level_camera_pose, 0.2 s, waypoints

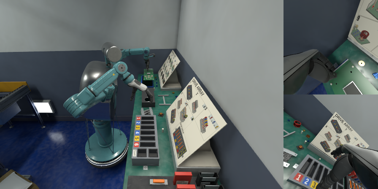R -17 460 704, 0 100 0, 98 0 -18, 96, tips 15 -12 123, 21 106 124, 4 106 125. L 52 610 1576, -2 91 -42, 1 -42 -91, 0, tips 14 -35 124, 21 -48 124, 5 -50 123. Base. Camera 701, -1 52 86, 100 3 0
R496615426500600500598500482096t500500500i500500500m500500500 L513652644498591458501458409000t500500500i500500500m500500500 B500500500

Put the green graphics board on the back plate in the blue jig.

L510654646498590457501457410000t503476490i498519489m500506496
